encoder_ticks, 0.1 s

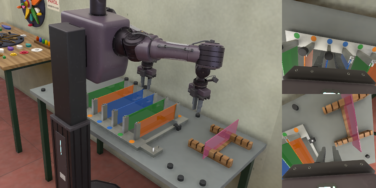R joints 113 76 -128 116 -74 -2 -37, 386 -358 181, 0 0 -100, -26 -97 0, 22. L joints 89 20 -110 89 -69 -1 -16, 473 65 126, 0 0 -100, 9 -100 0, 34. Torso joints 783. Base. Camera -792 -1054 891, 66 61 -44, 69 -72 6
3336,2914,592,3369,1211,2024,1624,22,3061,2275,793,3063,1259,2041,1871,34,783,0,0,2048

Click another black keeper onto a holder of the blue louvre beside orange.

3336,2914,592,3369,1211,2024,1624,22,3066,2279,797,3070,1254,2043,1874,41,783,0,0,2048
